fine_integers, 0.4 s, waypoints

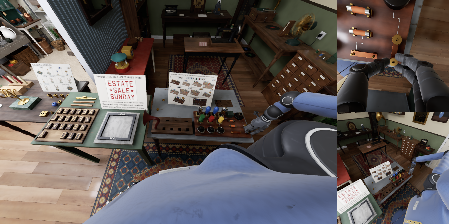R 264 -753 76, -1 0 -100, -31 -95 0, 12, tips 0 -19 176, 15 15 178, -15 16 178. Base. Head -20 54. Camera 119 -36 877, 55 -19 -81, -34 -94 -1
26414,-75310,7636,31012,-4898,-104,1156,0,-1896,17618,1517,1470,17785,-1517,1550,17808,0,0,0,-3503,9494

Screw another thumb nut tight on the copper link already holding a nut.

26478,-75315,6699,31016,-4895,-83,0,0,-1013,17307,1517,713,17588,-1517,926,17527,-1,1,0,-3499,9490
